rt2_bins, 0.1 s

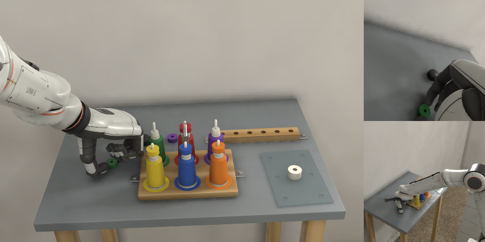R 676 1 -3, 1 -1 -100, 77 -64 2, 9, tips 24 44 154, 25 87 155, 9 62 104, -14 57 92, -30 56 83. Camera -87 -207 627, 83 6 -55, 4 -100 -5

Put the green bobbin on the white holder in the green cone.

0 128 128 128 128 128 128 255 128 129 128 128 128 128 128 128 127 128 128 127 128 128 127
